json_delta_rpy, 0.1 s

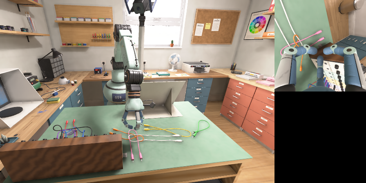R 656 71 947, 40 -2 -92, 60 -75 28, 19, tips 0 -18 132, 15 9 132, -15 9 132. Base. Camera 1138 15 1339, -92 13 -38, 13 99 1

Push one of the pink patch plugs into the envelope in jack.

{"arm": {"position": {"x": 7.8, "y": 3.6, "z": -19.8}, "rotation": {"roll": 1.3, "pitch": -0.3, "yaw": -1.4}}, "base": {"forward": 0.0, "left": -0.3, "turn_left": 0.0}}
